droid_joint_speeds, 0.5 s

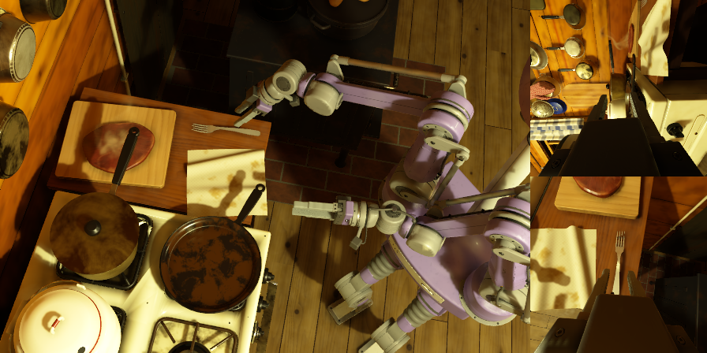R joints 64 -1 114 23 59 -32, 236 -598 970, 41 -31 -86, -61 -79 0, 33. L joints -64 16 155 -101 24 9, 275 -271 1002, 77 -64 -3, -7 -4 -100, 42. Torso joints 276. Camera 779 150 2452, -30 -33 -89, -82 57 6

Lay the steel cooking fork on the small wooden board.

[-0.06, 0.19, 0.19, -0.03, -0.03, 0.06, 0.62, 0.00, 0.00, 0.00, 0.00, 0.00, 0.00, 0.48, 0.000]
